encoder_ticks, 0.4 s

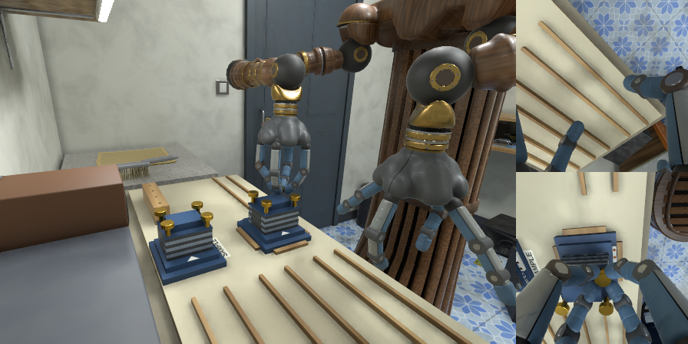R joints 20 80 -92 109 76 -87 -44, 583 78 126, 7 7 -100, -68 74 0, 19, tips 0 -18 179, 19 0 178, 1 20 179, -19 2 179. L joints 77 95 -105 123 86 -74 50, 531 409 115, 0 0 -100, -100 -6 0, 88, tips 0 54 179, 146 0 158, 0 -54 179, -146 0 157. Torso joints 366. Camera 951 688 391, -42 -85 -31, -90 44 2
2279,2959,1005,3287,2912,1053,1547,19,0,-18,179,19,0,178,1,20,179,-19,2,179,2922,3129,853,3450,3025,1201,2613,88,0,54,179,146,0,158,0,-54,179,-146,0,157,366

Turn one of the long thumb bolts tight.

2280,2916,1037,3286,2884,1015,2038,4,0,-7,173,2,1,169,-1,3,169,-1,-2,169,2922,3128,852,3449,3024,1202,2612,88,0,55,179,146,0,157,0,-54,179,-146,0,158,366
